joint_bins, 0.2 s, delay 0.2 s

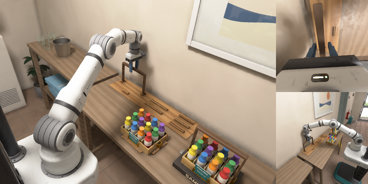R joints -24 55 52 0 73 -67, 714 292 153, 1 0 -100, -100 -1 -1, 40. Torso joints 512. Base. Camera -86 -542 793, 58 57 -58, 73 -69 6

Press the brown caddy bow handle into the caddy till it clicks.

128 128 128 128 128 128 1 128 128 128 128
